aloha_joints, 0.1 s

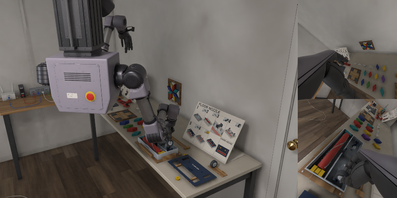R joints 7 14 92 24 -85 -38, 436 -340 106, -27 -22 -94, 73 59 -35, 11, tips 15 33 124, 22 60 125, 5 59 125, -12 43 56, -28 39 51. L joints 81 -21 66 164 111 -171, 643 -31 668, 0 0 -100, -100 0 0, 96, tips 15 12 123, 26 -105 124, 5 -106 125, -16 -106 122, -40 -102 103. Torso joints 785. Base. Camera -1100 -516 967, 92 18 -35, 19 -98 -2
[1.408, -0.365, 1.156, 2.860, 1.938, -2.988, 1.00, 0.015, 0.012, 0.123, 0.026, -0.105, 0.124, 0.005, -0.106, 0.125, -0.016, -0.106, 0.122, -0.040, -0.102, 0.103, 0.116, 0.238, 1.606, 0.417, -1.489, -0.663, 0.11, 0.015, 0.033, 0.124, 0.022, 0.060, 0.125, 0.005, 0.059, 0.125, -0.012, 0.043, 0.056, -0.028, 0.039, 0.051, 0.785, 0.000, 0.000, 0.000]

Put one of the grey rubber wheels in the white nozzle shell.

[1.408, -0.365, 1.156, 2.861, 1.938, -2.987, 1.00, 0.015, 0.012, 0.123, 0.026, -0.105, 0.124, 0.005, -0.106, 0.125, -0.016, -0.106, 0.122, -0.040, -0.102, 0.103, 0.120, 0.225, 1.600, 0.402, -1.487, -0.675, 0.00, 0.016, 0.048, 0.119, 0.021, 0.052, 0.123, 0.005, 0.050, 0.121, -0.012, 0.043, 0.056, -0.027, 0.039, 0.051, 0.785, 0.000, 0.000, 0.000]
